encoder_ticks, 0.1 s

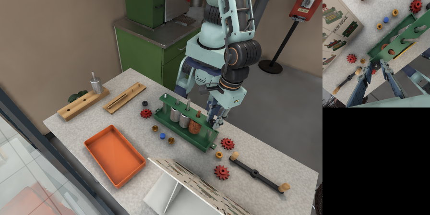R joints 3 34 40 116 -33 42 -93, 410 214 156, 1 0 -100, -49 -87 0, 29. Torso joints 437. Base. Camera 857 280 671, -55 -38 -75, -60 80 2
2084,2432,2506,3363,1670,2527,994,29,437,0,0,2048

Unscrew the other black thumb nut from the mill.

2147,2464,2589,3359,1610,2561,711,0,437,0,0,2048
